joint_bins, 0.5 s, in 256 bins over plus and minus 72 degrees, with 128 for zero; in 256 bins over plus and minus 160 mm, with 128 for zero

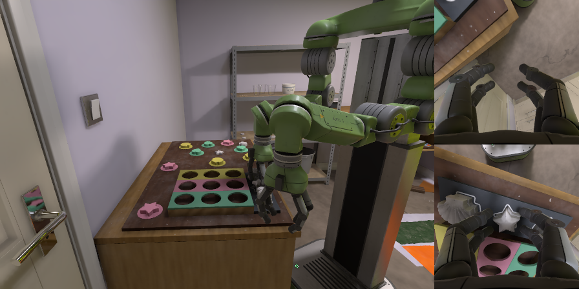R joints -20 -24 83 45 47 -131 -17, 459 -62 55, 1 0 -100, 10 100 0, 44, tips 18 -31 146, 18 29 146, -18 33 147, -18 -34 146. L joints 0 8 70 27 50 -134 -10, 581 197 105, 0 0 -100, -51 86 0, 41, tips 19 29 146, 18 -29 147, -18 -30 147, -18 29 147. Torso joints 730. Base. Camera 903 541 456, -39 -86 -33, -91 42 -3

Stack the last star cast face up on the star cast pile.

137 122 140 135 145 105 136 93 128 128 128 128 129 128 128 127 128 128 129 128 128 128 128 129 129 126 130 83 128 128 128 128 128 128 128 128 128 128 128 128 125 128 128 128
